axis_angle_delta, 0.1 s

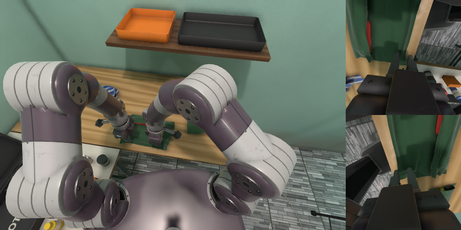R 305 30 811, 0 1 -100, 96 -27 0, 23. L 340 168 812, -1 0 -100, -97 26 1, 23. Base. Head -6 56. Camera 12 -6 1460, 55 -6 -83, -10 -100 0

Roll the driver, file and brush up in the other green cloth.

right position: -0.1 0.1 -0.7
left position: 0.0 -0.2 -0.7
base: 0.0 0.0 0.0
head: 0.1 0.0
